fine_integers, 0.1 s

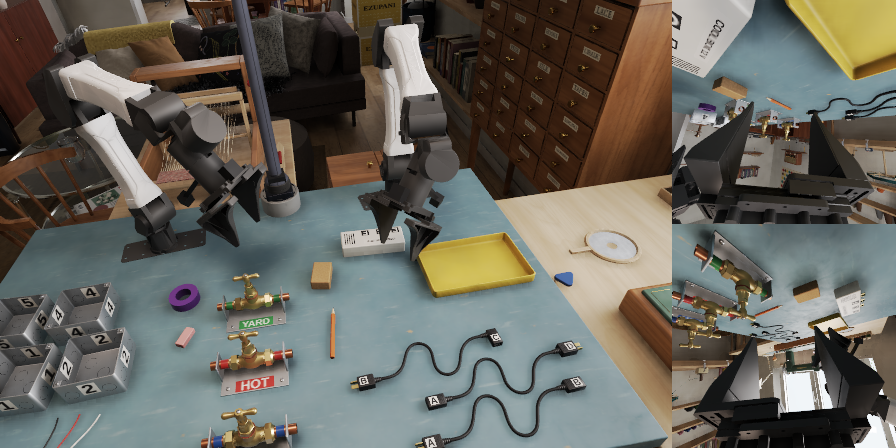R 268 -83 938, 38 51 -77, -83 56 -3, 75. L 333 205 865, 32 -56 -76, 88 47 3, 75. Camera 906 -16 1432, -76 13 -63, 23 97 -8
26757,-8274,93781,-11857,21964,3788,7500,33322,20457,86464,12910,21253,-4396,7465

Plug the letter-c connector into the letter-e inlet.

25188,-3944,92231,-12779,21369,4327,7500,37071,22493,86374,10403,22195,-3634,7465
